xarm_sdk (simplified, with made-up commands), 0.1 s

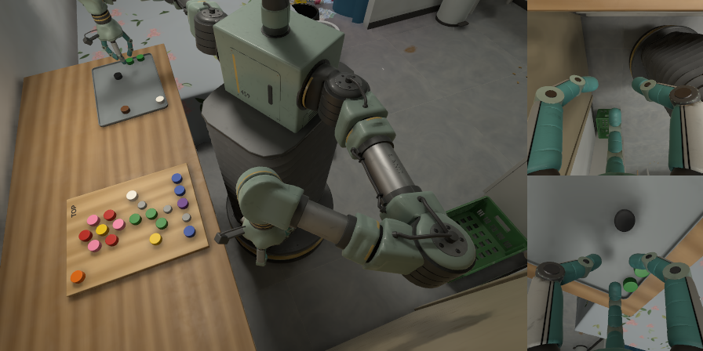R 148 -700 859, 0 1 -100, -46 -89 -1, 40, tips 0 -28 146, 24 14 147, -25 14 146. L 366 256 914, 0 0 -100, 2 -100 0, 48, tips 0 32 146, 28 -16 147, -27 -16 147. Base. Camera 521 420 1574, -37 -37 -85, -66 75 -4
right.set_servo_cartesian([147.7, -700.4, 859.4, -179.4, 0.2, -27.6])
right.set_gripper_position(241)
right.move_thumb(0.0, -27.9, 146.4)
right.move_index(24.4, 14.3, 146.6)
right.move_middle(-24.5, 14.1, 146.4)
left.set_servo_cartesian([365.7, 256.3, 914.1, 179.9, -0.2, 1.3])
left.set_gripper_position(289)
left.move_thumb(0.0, 32.1, 146.1)
left.move_index(28.1, -16.3, 146.8)
left.move_middle(-27.3, -16.2, 146.7)
base.move(0.0, 0.0, 0.0)

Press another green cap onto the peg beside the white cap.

right.set_servo_cartesian([117.0, -748.4, 850.6, -179.8, 0.0, -23.6])
right.move_thumb(0.0, -27.3, 146.5)
right.move_index(24.7, 14.4, 146.7)
right.move_middle(-24.4, 13.6, 146.8)
left.set_servo_cartesian([365.8, 256.2, 914.0, 179.9, -0.2, 1.3])
left.set_gripper_position(288)
left.move_thumb(0.0, 32.7, 146.3)
left.move_index(28.1, -16.0, 146.3)
left.move_middle(-27.9, -16.5, 146.2)
base.move(-0.1, 0.0, 0.0)
